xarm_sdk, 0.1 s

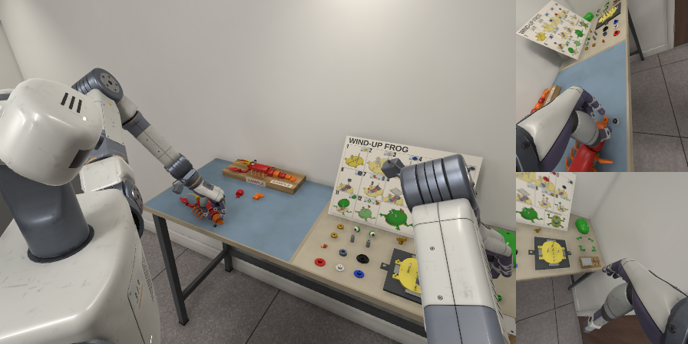R 633 -129 289, 0 0 -100, 100 0 0, 96, tips 15 -12 123, 21 106 124, 4 106 125, -13 107 122, -28 104 102. L 308 490 43, 0 0 -100, -95 30 0, 15, tips 15 -26 124, 15 -68 125, 6 -44 74, -9 -40 66, -21 -39 59. Base. Camera 228 -386 685, 24 85 -48, 96 -29 -3
right.set_servo_cartesian([633.0, -128.9, 288.7, -180.0, 0.0, 90.0])
right.set_gripper_position(850)
right.move_thumb(14.9, -12.0, 123.1)
right.move_index(21.1, 105.6, 124.2)
right.move_middle(3.9, 106.3, 125.3)
right.move_ring(-12.5, 106.7, 121.6)
right.move_little(-28.1, 104.4, 102.2)
left.set_servo_cartesian([308.1, 489.7, 43.5, 179.8, -0.2, -107.6])
left.set_gripper_position(129)
left.move_thumb(14.5, -26.3, 123.9)
left.move_index(15.0, -67.6, 125.2)
left.move_middle(6.1, -44.1, 74.0)
left.move_ring(-9.5, -39.7, 66.2)
left.move_little(-21.3, -39.2, 59.2)
base.move(0.0, 0.0, 0.0)

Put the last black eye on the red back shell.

right.set_servo_cartesian([633.0, -128.6, 288.7, -180.0, 0.0, 90.0])
left.set_servo_cartesian([305.6, 484.1, 32.5, 179.8, -0.2, -107.5])
left.set_gripper_position(135)
left.move_thumb(14.6, -26.0, 123.9)
left.move_index(14.8, -67.9, 125.2)
left.move_middle(6.6, -44.0, 73.4)
left.move_ring(-9.5, -39.7, 66.4)
left.move_little(-21.5, -39.8, 58.4)
base.move(-0.1, 0.0, 0.0)
